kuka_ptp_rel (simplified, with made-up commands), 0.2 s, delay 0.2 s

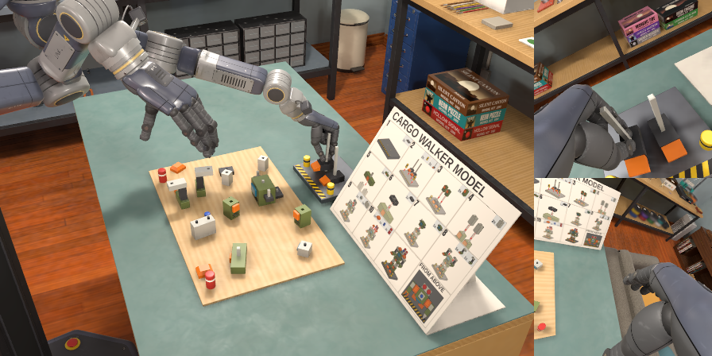R joints -66 83 51 102 -71 -97 -26, 483 -61 411, 0 0 -100, 100 0 0, 96, tips 15 -12 123, 21 106 124, 4 106 125, -13 107 122, -28 104 102. L joints 50 62 -81 39 55 -35 40, 661 467 63, 16 -21 -97, -80 -60 0, 0, tips 15 -37 124, 17 -53 126, 7 -45 63, -10 -42 56, -22 -42 51. Torso joints 697. Base. Camera 827 -809 914, -20 78 -59, 97 25 -1

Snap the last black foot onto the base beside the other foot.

L: PTP_REL {A1 0.17, A2 -0.46, A3 -0.90, A4 1.99, A5 -7.23, A6 -0.80, A7 9.86}
